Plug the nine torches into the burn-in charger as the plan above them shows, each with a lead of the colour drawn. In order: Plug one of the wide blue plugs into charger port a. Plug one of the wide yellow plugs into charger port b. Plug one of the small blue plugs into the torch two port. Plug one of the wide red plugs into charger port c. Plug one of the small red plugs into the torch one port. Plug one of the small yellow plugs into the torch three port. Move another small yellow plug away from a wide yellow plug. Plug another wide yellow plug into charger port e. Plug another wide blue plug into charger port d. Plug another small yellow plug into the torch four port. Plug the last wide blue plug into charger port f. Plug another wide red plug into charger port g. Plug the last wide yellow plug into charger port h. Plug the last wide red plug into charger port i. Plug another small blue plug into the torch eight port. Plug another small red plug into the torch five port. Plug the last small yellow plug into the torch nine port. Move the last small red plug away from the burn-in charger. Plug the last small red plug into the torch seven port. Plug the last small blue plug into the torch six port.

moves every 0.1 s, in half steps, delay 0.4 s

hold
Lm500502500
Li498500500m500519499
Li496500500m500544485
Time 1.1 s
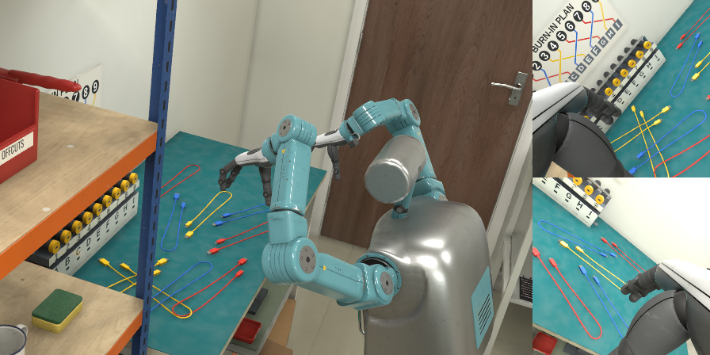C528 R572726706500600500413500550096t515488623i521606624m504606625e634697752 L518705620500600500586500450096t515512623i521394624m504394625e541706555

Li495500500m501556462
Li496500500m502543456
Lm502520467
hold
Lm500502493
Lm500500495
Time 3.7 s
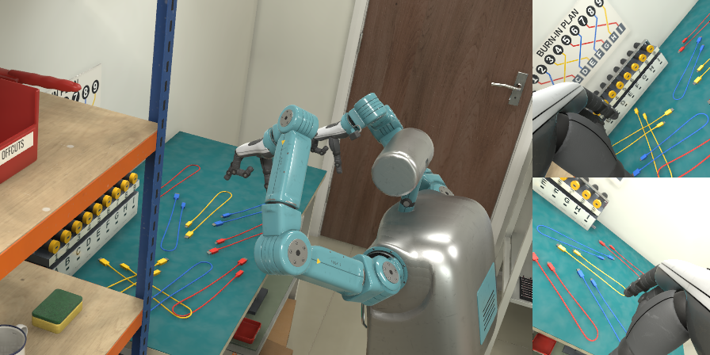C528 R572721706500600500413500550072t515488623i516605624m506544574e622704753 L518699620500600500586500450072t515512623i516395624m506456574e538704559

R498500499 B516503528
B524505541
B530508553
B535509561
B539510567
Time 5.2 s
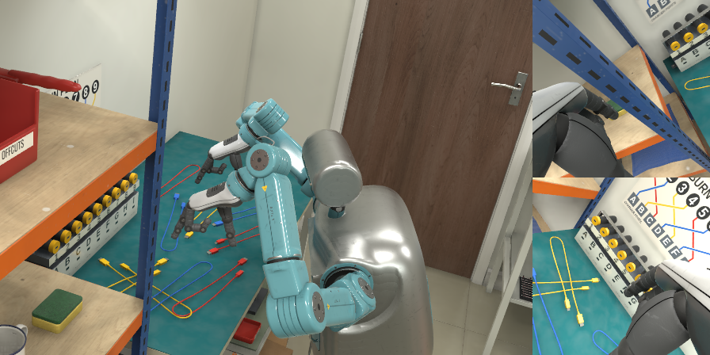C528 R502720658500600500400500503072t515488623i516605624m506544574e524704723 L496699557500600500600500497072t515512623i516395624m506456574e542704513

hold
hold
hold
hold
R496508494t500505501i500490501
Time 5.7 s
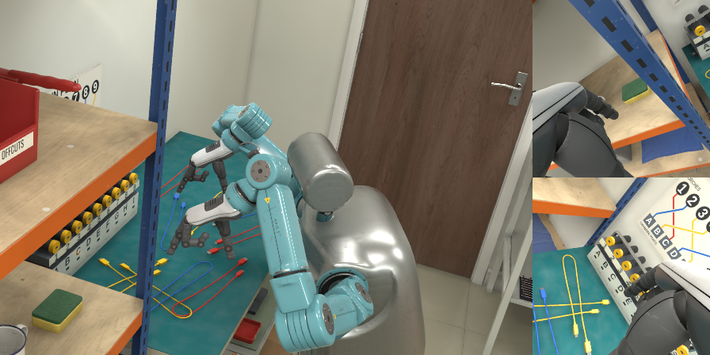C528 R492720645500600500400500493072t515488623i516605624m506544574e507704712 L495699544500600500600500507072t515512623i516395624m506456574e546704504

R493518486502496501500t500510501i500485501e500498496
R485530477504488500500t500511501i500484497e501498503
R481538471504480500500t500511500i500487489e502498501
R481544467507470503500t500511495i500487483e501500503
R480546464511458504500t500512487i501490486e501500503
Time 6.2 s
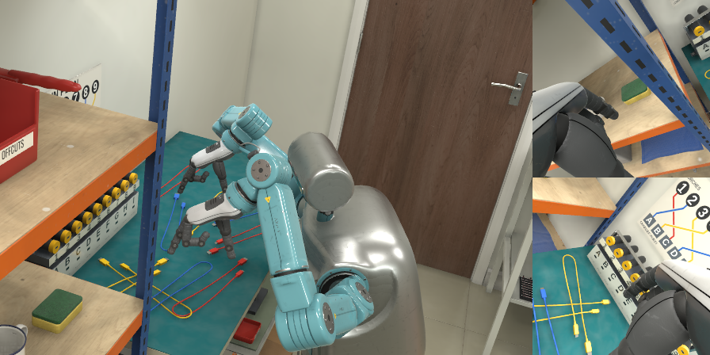C528 R492721645500600500400500493066t515490624i516600625m506544574e507704712 L496699544499600500600501507072t515512623i516395624m506456574e546704504

R480544464513448505500t500512483i501490492e494512500
R481544467515442506500t500509486i501491498e486528499
R482544469515440510500t501511493i500495500
R482542469513438512500i500499500
R486536471512438513500t501505499i501495499m500500499
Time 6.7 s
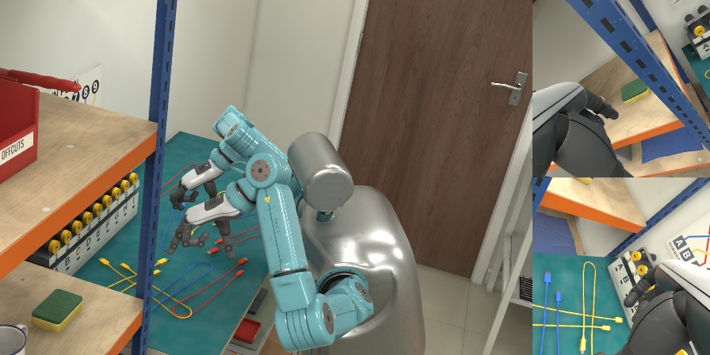C528 R487732636497600508406500466035t516510617i516577608m506544574e507704712 L496699544500600500600500507072t515512623i516395624m506456574e546704504

R488536476512438513500t500499500i500498500m500499500
R487536478509438514500t500501499
R487536478507438516500t500502500m500500501
R487534478506438517500t500504500i500499500
R487534478505438519500t500507498i501493497m500500498
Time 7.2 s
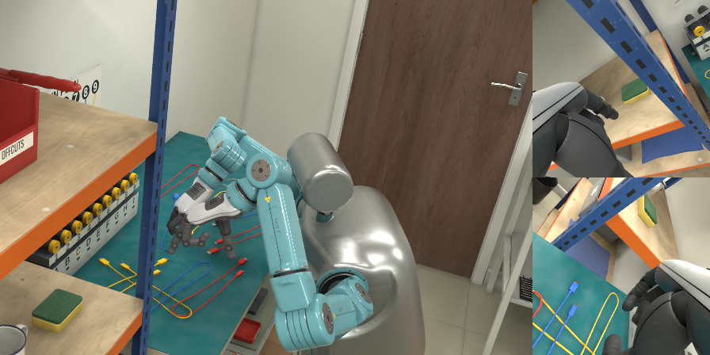C528 R482743629480597516438500421019t517522607i517569607m506544574e503712711 L496699544499600500600501507072t515512623i516395624m506456574e546704504

R487536478501438520500t500502500i500501500m500500499
R487536480499438519500i500502500
R484536481497438518500i499504502m500500501
R482538480497438518500
R483540478495438517500
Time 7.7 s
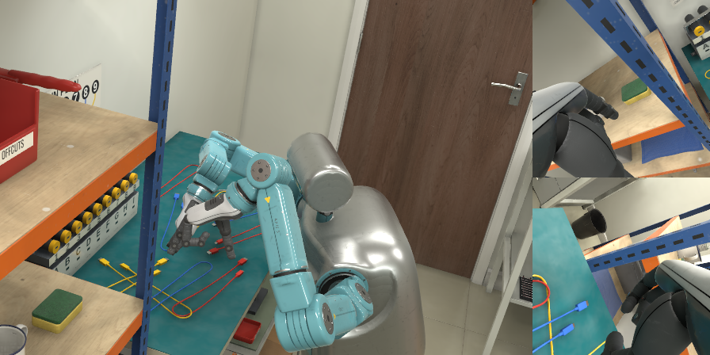C528 R478752622459591504491500400013t517526606i518565606m506543574e501724713 L496699544499600500600501507072t515512623i516395624m506456574e546704504

R481540477493438519500
R478544474490440515500
R477548471488442514500
R476552469488446513500e493548458
R472552467491454512500
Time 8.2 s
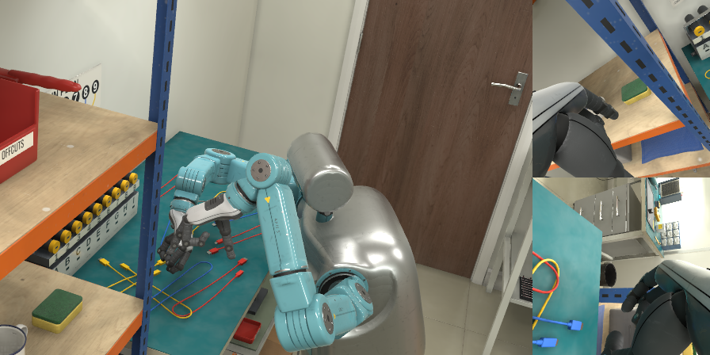C528 R473762615451583474546500411016t517525606i517569608m506543574e500738715 L496699544499600500600501507072t515512623i516395624m506456574e546704504

R473552465493468508500
R477550467496482505500
R483538474499492504500
R488526482
R493512491
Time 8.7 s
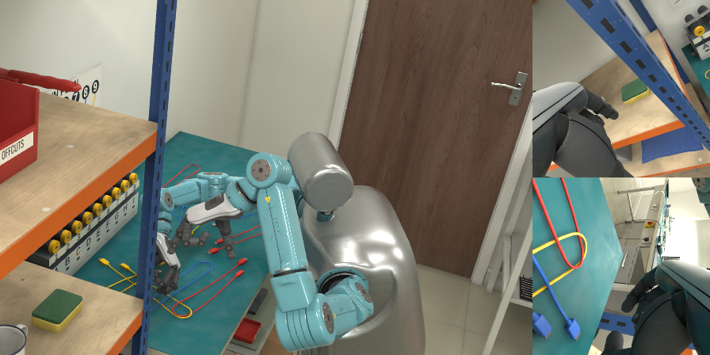C528 R468773607461575447580500440016t517525606i517569608m506543574e498751705 L496699544499600500600501507072t515512623i516395624m506456574e546704504

R497504497
hold
hold
R500502500
R500506500
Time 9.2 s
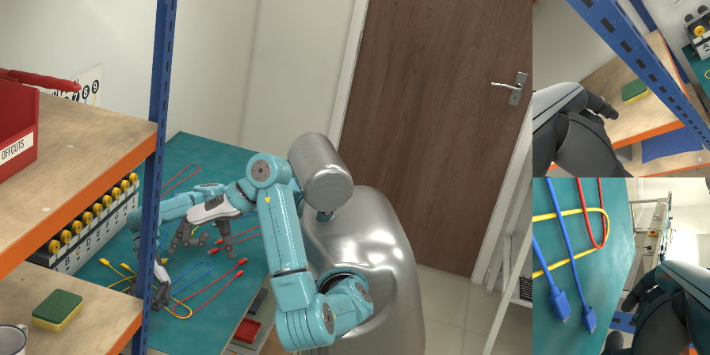C528 R464782601464573442585500447016t517525606i517569608m506543574e497756697 L496699544500600500600500507072t515512623i516395624m506456574e546704504

R500510500
R500512500
R500512500
R502512501
R502512501
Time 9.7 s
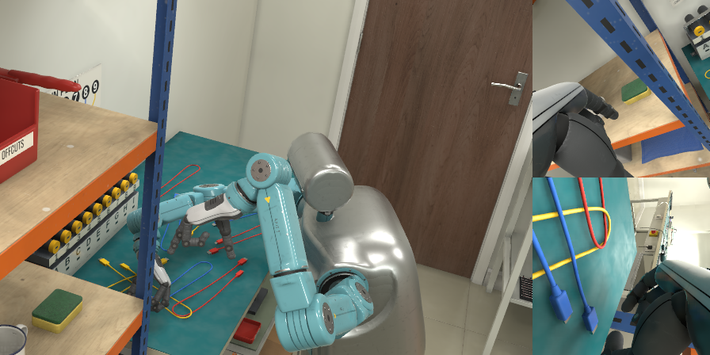C528 R463783601464573442585500447016t517525606i517569608m506543574e497757697 L496699544499600500600500507072t515512623i516395624m506456574e546704504

R499512502
R500512500500502500500
R500512500
R500512500
R500512500
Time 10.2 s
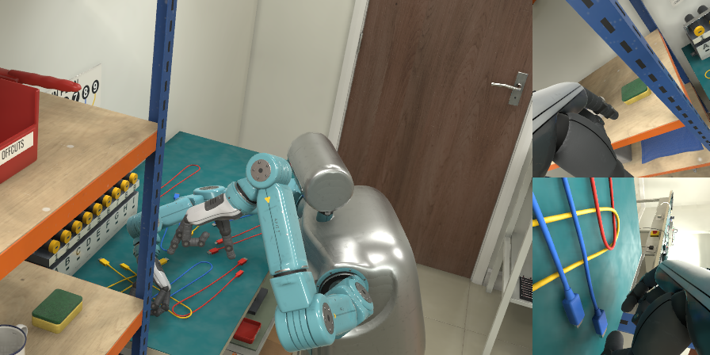C528 R464786601464573442585500447016t517525606i517569608m506543574e498758697 L496699544500600500600500507072t515512623i516395624m506456574e546704504

R500510500
R500508500
R500506500
R500506500
R500506500
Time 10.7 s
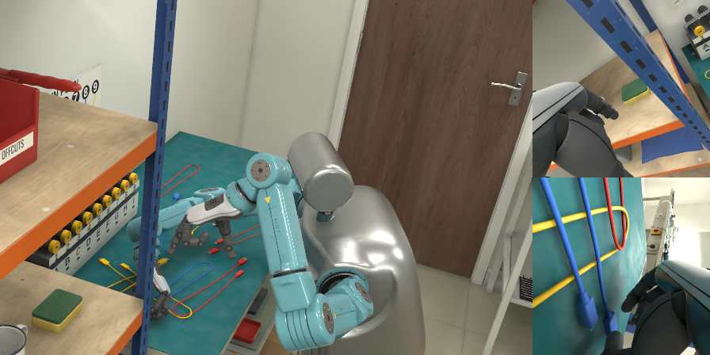C528 R464789601463573443584500446016t517525606i517569608m506543574e498760697 L496699544500600500600500507072t515512623i516395624m506456574e546704504

R500506500
R500506500
R500506500
R500508500
R500500500
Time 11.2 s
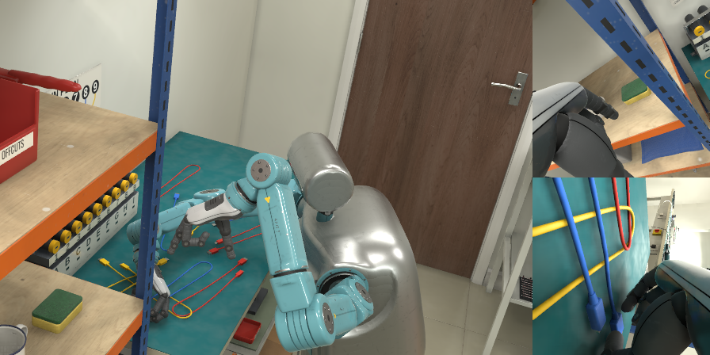C528 R464791601463573443584500446016t517525606i517569608m506543574e499761697 L496699544500600500600500507072t515512623i516395624m506456574e546704504

hold
hold
hold
hold
Ri500500499
hold
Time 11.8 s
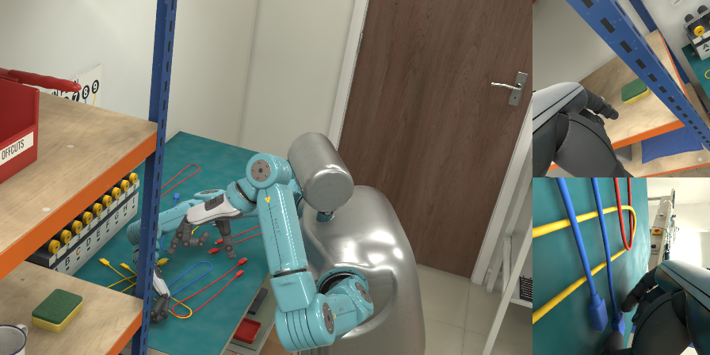C528 R464791601463573443584500446016t517525606i517569608m506543574e499761697 L496699544500600500600500507072t515512623i516395624m506456574e546704504

R499500502
R499498502499500497500t501503500i500497500
Rt501505500i500496501
R500502500
Ri501495500
Ri501495500
Ri501495500
Rt500502500i500495500
Rt500503500i500495500
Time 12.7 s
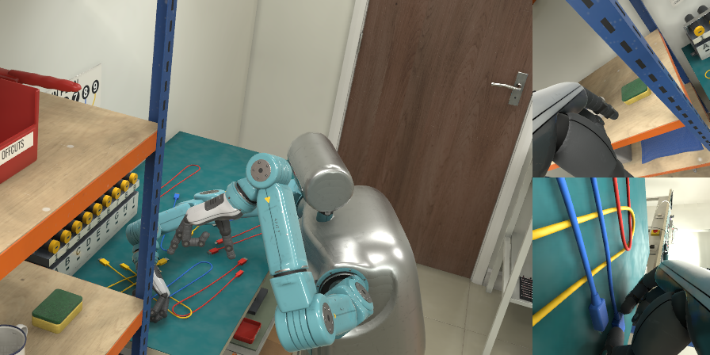C528 R464791601464573442584499446010t517530606i517565608m506543574e499762697 L496699544499600500600501507072t515512623i516395624m506456574e546704504

Rt500504500i500495500
Rt501503498i501496498
Rt501511494i502489493m500500497
Rt503518490i504483488
Rt502519490i504482488m500500497
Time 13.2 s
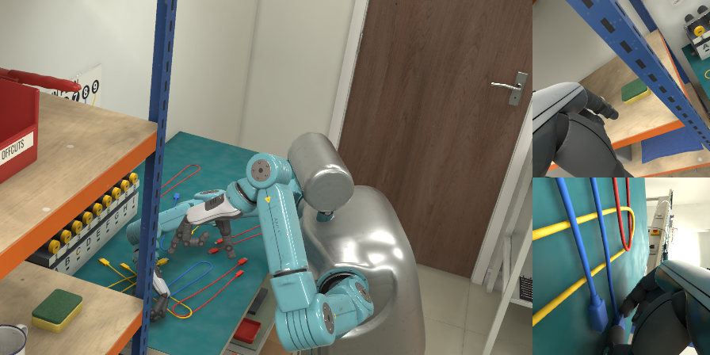C528 R464791601464573442584499446005t517532607i518560608m506543574e499762697 L496699544499600500600501507072t515512623i516395624m506456574e546704504

Rt502520488i504480487m500500497
Rm500500497
R500494500i504480487m500500497
R500482500m500500497
R494464500t502519489m500500497
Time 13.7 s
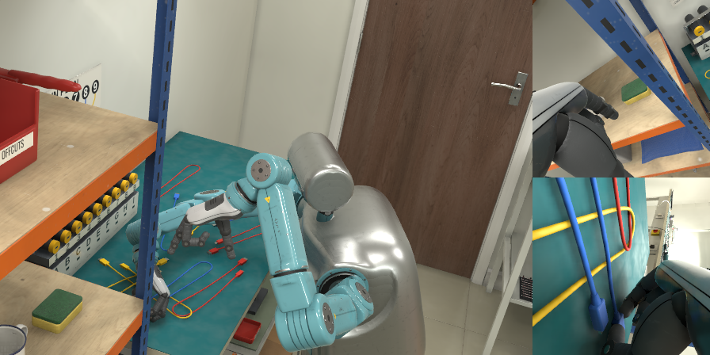C528 R464791601464573442584499446004t518533606i518559608m506543571e499762697 L496699544499600500600501507072t515512623i516395624m506456574e546704504

R488450502t502515492i503484490m500500497
R483444506500508500500t501511495i502488493m500500497
R478444506500520500500t501509495i502489494m500500497
R474446507500534500500m500501498
R471450508502544501500e497458529
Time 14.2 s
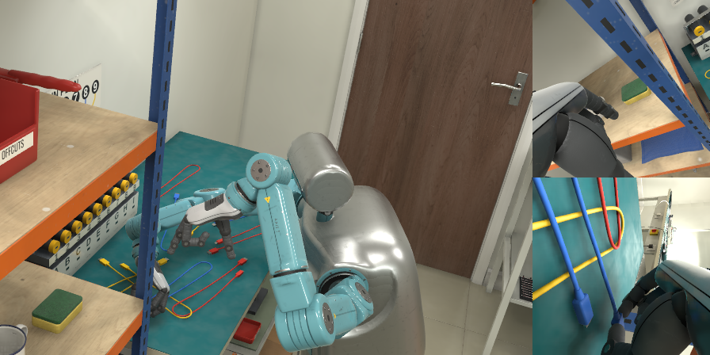C528 R463788601464573442584499446003t518533607i519559609m506543567e498760697 L496699544500600500600500507072t515512623i516395624m506456574e546704504

R466458510502554501500
R460464510500560500500
R456472508501562498500
R453480509501564498500
R451488509501564498500t500511495i502488493m500501500
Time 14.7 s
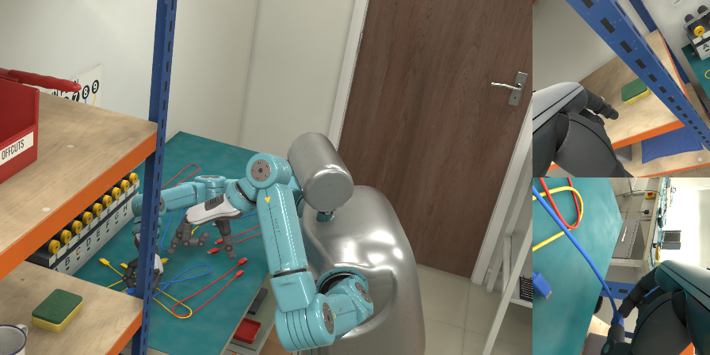C528 R456773603452574453570500429004t518533607i518559609m506544563e497751700 L496699544500600500600500507072t515512623i516395624m506456574e546704504

R448494512501564498500t501513493i503486491
R445498513501560498500t501515492i503484490
R443500514500556500500t502517490i504482488
R442504516500546500500t502519489i504481487
R442506516500534500500t502520488i504480486
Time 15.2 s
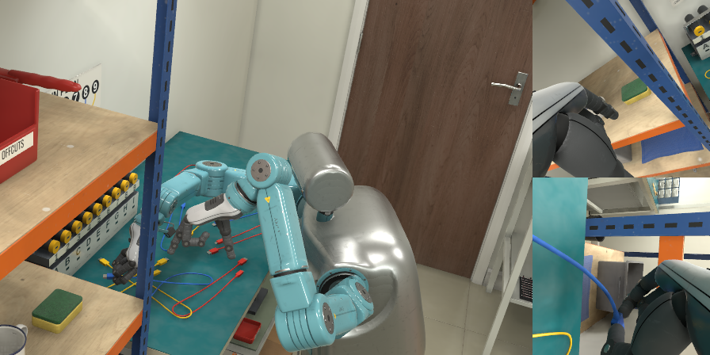C528 R442767607434575490515501401004t518533607i518559609m506545563e496741701 L496699544500600500600500507072t515512623i516395624m506456574e546704504

R442508516500520500500
R445510519
R455510516500502500500t502518490i504482488
R467508513t502520488i504480486
R483504504t502519489i504481487
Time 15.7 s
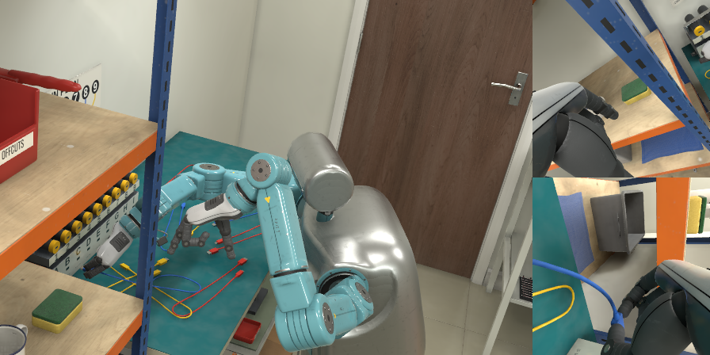C528 R427767612436575517474501403004t518533607i519559609m506545563e494739692 L496699544500600500600500507072t515512623i516395624m506456574e546704504

Rt501515492i503484490m500500499e500494500
R500502500t501511494i503488492m500501498
Rt500509496i501490494m500500499
Ri500490494
Rt501509496
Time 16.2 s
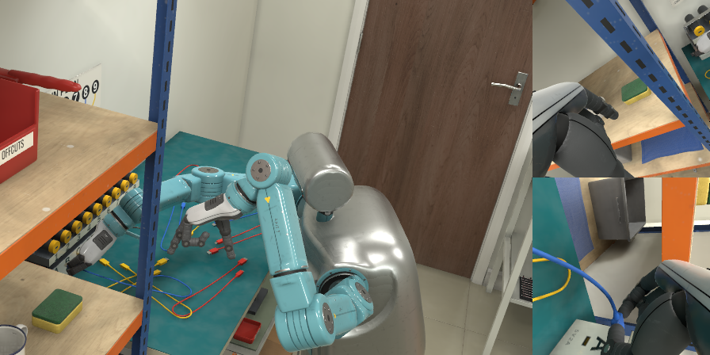C528 R418769615437575519472501404004t518533607i518559609m506545563e494740688 L496699544499600500600501507072t515512623i516395624m506456574e546704504

hold
hold
hold
hold
R500508500
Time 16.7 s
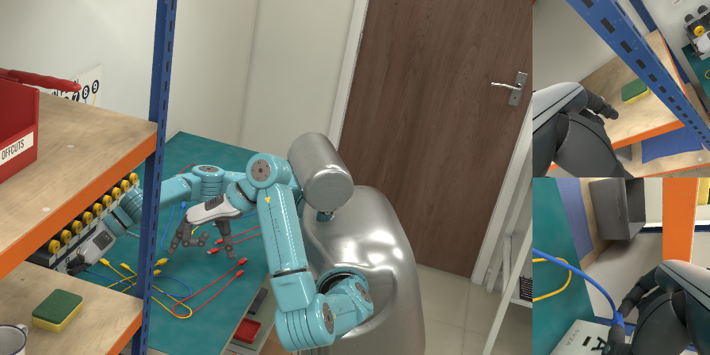C528 R418769615437575519472501404004t517533607i519559609m506545562e494739689 L496699544500600500600500507072t515512623i516395624m506456574e546704504

R497516501
R497528501497500501500
R497536501
R497540501497502503500
R497538503497502503500
R494532504
R487522506497500501500
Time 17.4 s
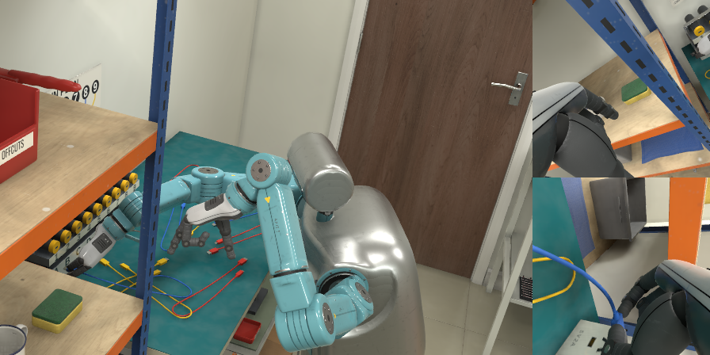C528 R418771616437575518472500404004t518533607i519559609m506545562e494741689 L496699544499600500600501507072t515512623i516395624m506456574e546704504

R481514505
R478506506
R483502506
R487500506
hold
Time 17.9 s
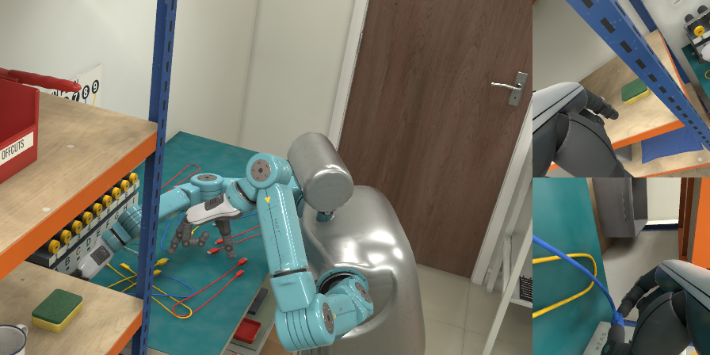C528 R417781616436575517471497404004t518533607i519559609m506545562e495747690 L496699544500600500600500507072t515512623i516395624m506456574e546704504

hold
R497500501m500500501
Rt501510495i501489494
Rt502512493i502487492
Rt502515492i503484490
